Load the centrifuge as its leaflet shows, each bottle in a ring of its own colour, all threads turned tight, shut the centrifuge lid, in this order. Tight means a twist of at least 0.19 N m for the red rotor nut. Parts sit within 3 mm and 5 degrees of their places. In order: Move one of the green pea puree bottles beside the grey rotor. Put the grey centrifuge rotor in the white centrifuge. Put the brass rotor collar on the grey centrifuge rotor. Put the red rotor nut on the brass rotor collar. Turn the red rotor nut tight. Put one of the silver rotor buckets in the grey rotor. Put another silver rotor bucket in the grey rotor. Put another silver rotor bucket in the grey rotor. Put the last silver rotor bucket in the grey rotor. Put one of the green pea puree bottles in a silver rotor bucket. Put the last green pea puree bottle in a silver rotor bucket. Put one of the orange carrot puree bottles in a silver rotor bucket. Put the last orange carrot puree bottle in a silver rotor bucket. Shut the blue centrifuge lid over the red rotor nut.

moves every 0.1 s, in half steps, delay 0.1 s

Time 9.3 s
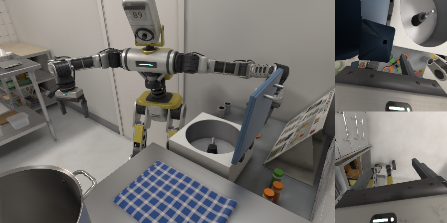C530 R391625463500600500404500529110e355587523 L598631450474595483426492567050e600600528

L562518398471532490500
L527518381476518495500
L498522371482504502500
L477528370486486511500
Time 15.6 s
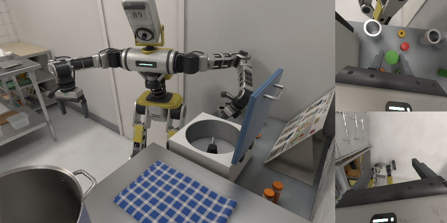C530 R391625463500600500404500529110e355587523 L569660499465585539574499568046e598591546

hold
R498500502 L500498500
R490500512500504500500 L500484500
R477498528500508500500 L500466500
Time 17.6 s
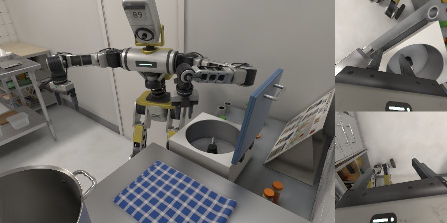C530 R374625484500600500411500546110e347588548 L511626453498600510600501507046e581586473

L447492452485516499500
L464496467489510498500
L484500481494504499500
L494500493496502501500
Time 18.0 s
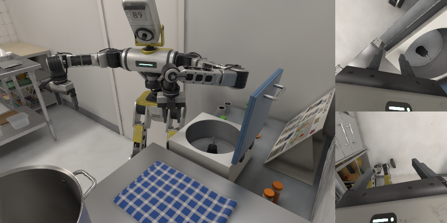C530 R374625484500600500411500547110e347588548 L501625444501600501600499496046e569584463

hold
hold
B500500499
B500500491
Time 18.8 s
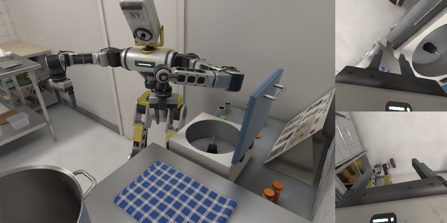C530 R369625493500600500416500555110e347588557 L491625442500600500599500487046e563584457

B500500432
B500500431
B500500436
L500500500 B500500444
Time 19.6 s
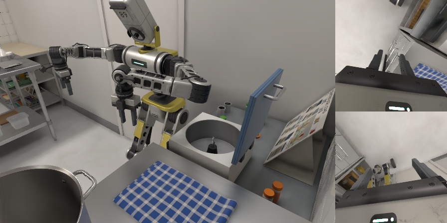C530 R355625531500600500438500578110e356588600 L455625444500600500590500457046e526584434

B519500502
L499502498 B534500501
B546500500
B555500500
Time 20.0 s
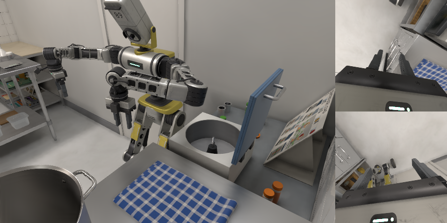C530 R351625525500600500437500578110e351588594 L451625438500600499590500457046e521584429

B560500500
B561500500
B559500500
B554500500
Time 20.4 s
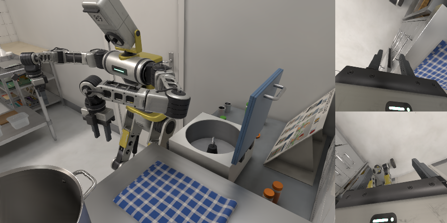C530 R332625503500600500437500578110e334588575 L432625416500600500590500457046e505584410

B546500500
B535500500
B521500500
B508500500
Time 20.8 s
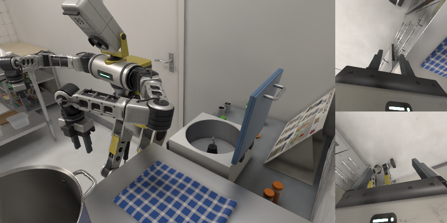C530 R320625488500600501437500578110e321588559 L420625402500600500590500457046e491584394

B500500503
B498500510
B500500517
B501500524
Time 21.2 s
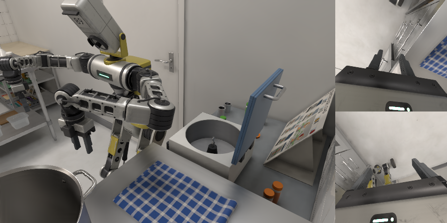C530 R320625487500600500436500577110e319588556 L421625402500600500591500458046e492584393

R501500497 B501500530
B500500537
L502500499 B500500543
L502500499 B500500548
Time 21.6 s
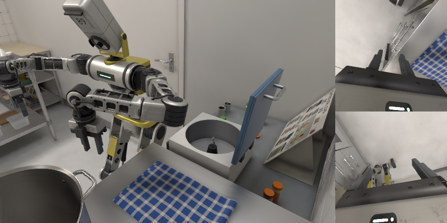C530 R322625476500600500430500571110e315588545 L431625400500600500594500467046e502584398

R500500500500498500500 B500500553
B500500559
R502500499 B500500564
B500500568
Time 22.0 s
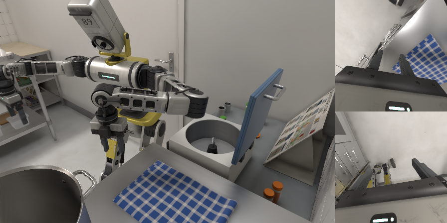C530 R331625454500600500417500556110e312588524 L452625400500600500599500484046e519584409

B500500572
R500500500 B500500575
L502500502 B500500578
B500500580
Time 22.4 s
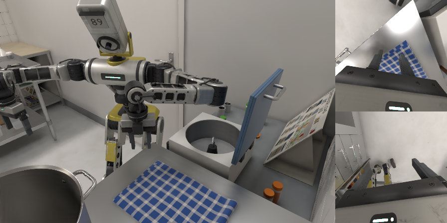C530 R346625431500600500407500537110e312588496 L476625405500600500600500507046e539584428

B500500582
B500500584
B500500585
B500500585
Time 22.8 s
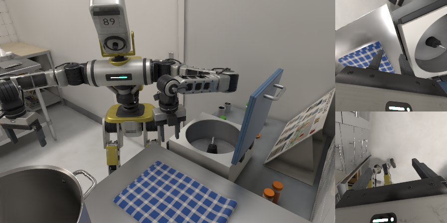C530 R366625412500600500401500516110e320588464 L499625415500600500596500528046e557584455

L500500500500498500500 B500500584
B500500583
B500500582
B500500581
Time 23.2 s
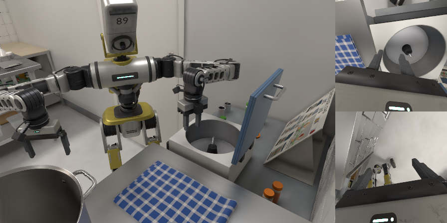C530 R394625397500600500400500490110e336588435 L521625433500600500585500552046e568585486

B500500578
B500500575
B500500571
B500500568
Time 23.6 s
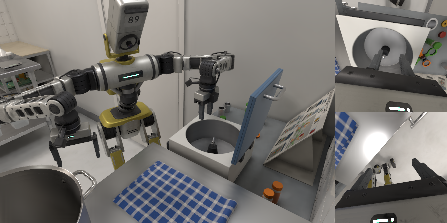C530 R426625388500600500407500465110e357588412 L539625456500600500569500573046e570585517

B500500563
B500500558
L499500499 B500500553
B500500548
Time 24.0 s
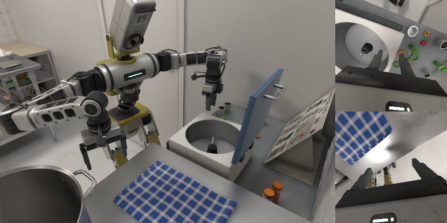C530 R449625387500600500415500448110e377588398 L548625475500600500554500584046e567585541

R499500499 B500500542
B500500536
B500500530
L500500497 B500500523
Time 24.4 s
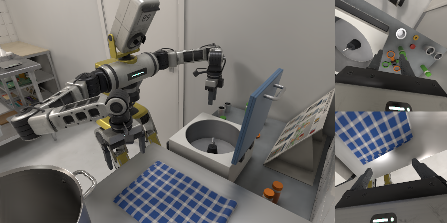C530 R464625389500600500422500438110e393588390 L551625488500600500543500590046e562585557

L500500497500502500500 B500500516
R497500499 B500500510
hold
hold
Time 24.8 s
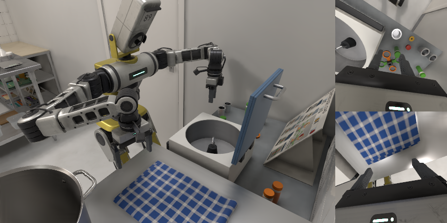C530 R469625390500600500425500434110e399588388 L552625493500600500540500592046e559585563

hold
hold
L512514497500496500506
L527532494500490500500
L550550488500482500500
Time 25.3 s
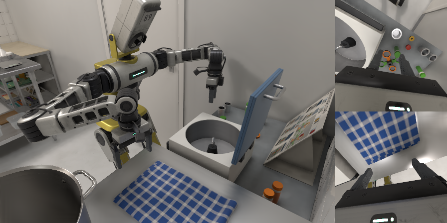C530 R469625390500600500424500434110e399588388 L552625493500600500540500592046e559585563

L568562483500474500500
L583570480500468500500
L595574477500464500500
L600576477500462500500
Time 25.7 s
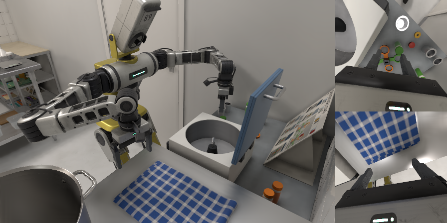C530 R469625390500600500424500434110e399588388 L567639489500600500522500598052e560590561

L598576478499462498500
L588570480499466498500e502520456
L573562483501474497500
L547550488501482497500
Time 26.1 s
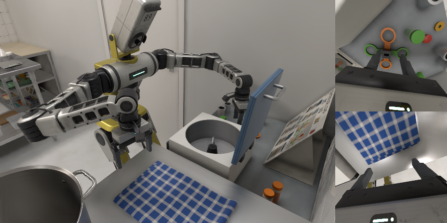C530 R469625390500600500424500434110e399588388 L585653485499600500498500600052e560596551

L524538493499490498500
L511518495
L503506498
hold
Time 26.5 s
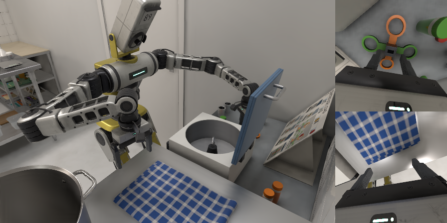C530 R469625390500600500425500434110e399588388 L594663483499600500486500599052e560599546

hold
hold
L502510499
L502522499
L499534498
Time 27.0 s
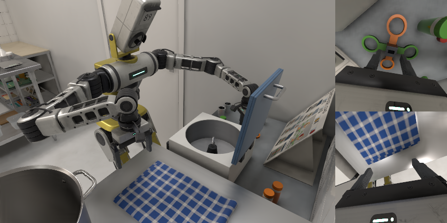C530 R469625390500600500424500434110e399588388 L594665483500600500486500599052e560599545

L499540498
L500536500
L501526502
L500512500
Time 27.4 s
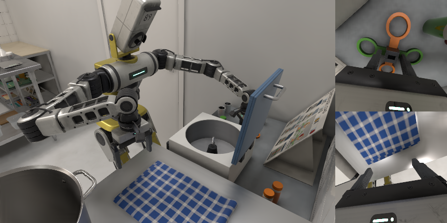C530 R469625390500600500424500434110e399588388 L594672482500600500486500599052e559603544

hold
hold
L500500500
L500500500500500500460
L500500500500500500460
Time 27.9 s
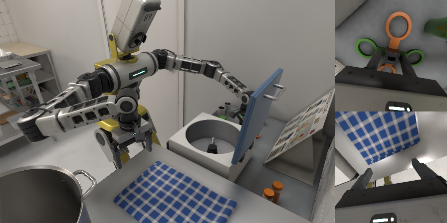C530 R469625390500600500425500434110e399588388 L594673482500600500486500599052e559604544

L500500500500500500460
hold
L500498500
L500482500
L500460500
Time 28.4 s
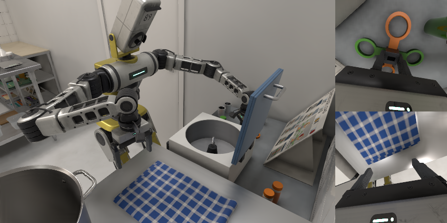C530 R469625390500600500424500434110e399588388 L594673482500600500486500599034e559604544

L496428498
L491404497497502499500
L484386494497504499500e507448517
L476380489497506499500e505446511
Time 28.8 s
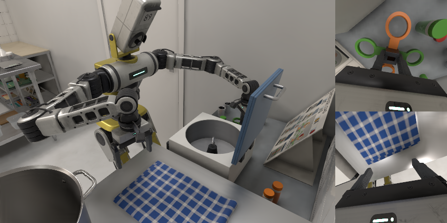C530 R469625390500600500424500434110e399588388 L593659482500600499487501599034e560598547

L467386479497512499500e503452501
L455400465498520501500
L438430447498528501500
L424458430498536501500
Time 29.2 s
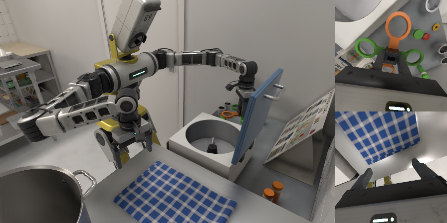C530 R469625390500600500424500434110e399588388 L586636478501600497496503600034e561588547

L415482420501542502500
L411492413503546501500
L410500411502548499500e484492419
L411506413502546499500e478490416
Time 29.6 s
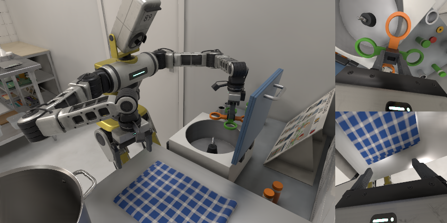C530 R469625390500600500424500434110e399588388 L566630459499600498531502595034e560586533

L418508420502542499500
L428508428502538499500
L446506447500528500500
L464506464500518500500
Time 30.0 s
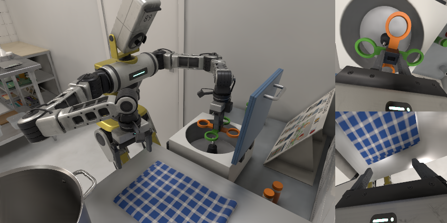C530 R469625390500600500424500434110e399588388 L551632444500600500556500583034e554585515

L483504482
L494502494500502500500
hold
L501498502
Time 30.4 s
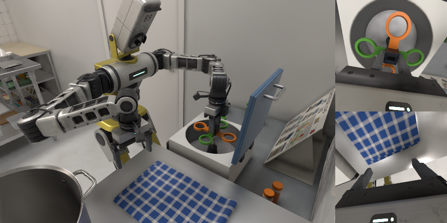C530 R469625390500600500425500434110e399588388 L545633439500600500562500578034e551586510

hold
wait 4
L500510500499502498500
L500524500
L500532500
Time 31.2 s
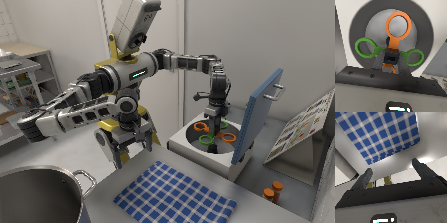C530 R469625390500600500424500434110e399588388 L546634439500600500563500578034e552587511

L500532500
L500536500
L500540500
L500538500
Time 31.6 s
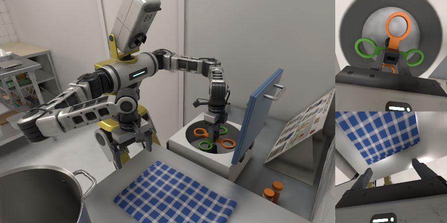C530 R469625390500600500424500434110e399588388 L546643439500600500563500578034e552591511

L500532500
L500530500
L500528500
L500518500e499504498
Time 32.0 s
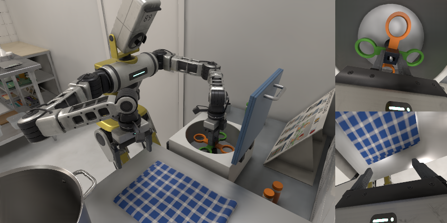C530 R469625390500600500424500434110e399588388 L546650439500600500563500578034e552595511

Le500496500
hold
hold
L500500500500500500514
hold
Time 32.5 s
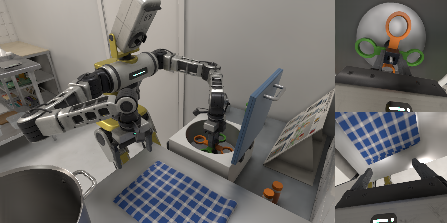C530 R469625390500600500425500434110e399588388 L546652439500600500563500578034e552595511

hold
hold
L498498501
L498484501
L499466503
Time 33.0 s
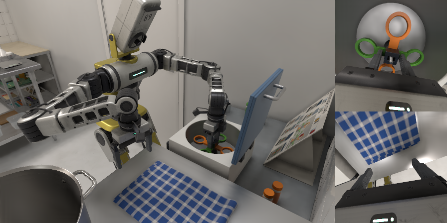C530 R469625390500600500424500434110e399588388 L546652439500600500563500578048e552595511

L501450516498498501500
L503440534497498502500
L510442565496496505500
L515452594496492505500e536482596
